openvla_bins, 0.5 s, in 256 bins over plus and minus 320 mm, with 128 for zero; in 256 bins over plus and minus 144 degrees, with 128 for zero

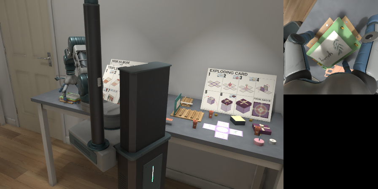R -510 6 1494, -3 94 33, 42 -29 86, 132, tips 0 -76 158, 122 0 139, 0 75 158, -122 0 139. Base. Camera 557, 3 -94 -33

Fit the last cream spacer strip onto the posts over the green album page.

131 97 117 128 130 129 197 128 130 128 128 128 128 128 127 128 128 128 128 128 128 128
